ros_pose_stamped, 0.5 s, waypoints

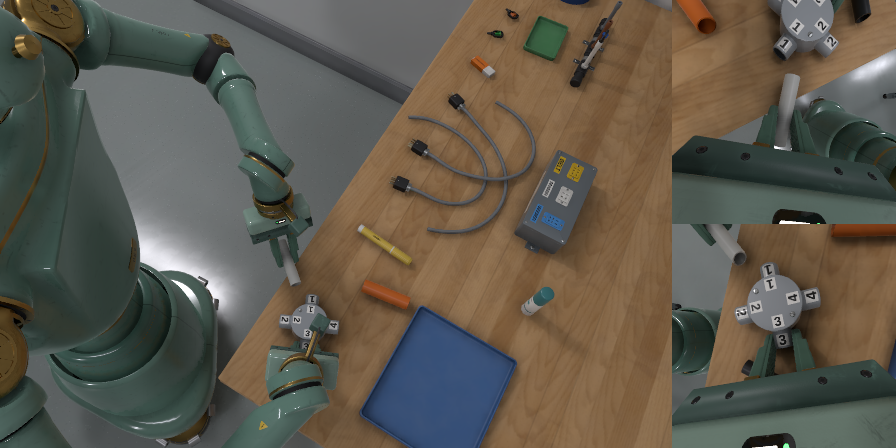R 449 -163 17, 8 49 -87, 99 -17 -1, 23. L 419 10 30, 13 -41 -90, -95 -30 0, 19. Camera 432 -388 990, 8 43 -90, 100 -6 6
right_pose: {position: {x: 0.4491, y: -0.1626, z: 0.0171}, orientation: {x: -0.739, y: -0.623, z: -0.195, w: 0.168}}
right_gripper: {position: 0.0235}
left_pose: {position: {x: 0.4194, y: 0.0097, z: 0.0301}, orientation: {x: 0.786, y: -0.578, z: 0.177, w: 0.129}}
left_gripper: {position: 0.0188}

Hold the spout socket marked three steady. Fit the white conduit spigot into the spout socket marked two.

right_pose: {position: {x: 0.4495, y: -0.1628, z: 0.0168}, orientation: {x: -0.739, y: -0.623, z: -0.196, w: 0.168}}
right_gripper: {position: 0.0138}
left_pose: {position: {x: 0.3532, y: -0.0358, z: 0.0302}, orientation: {x: 0.921, y: -0.323, z: 0.203, w: 0.076}}
left_gripper: {position: 0.0004}
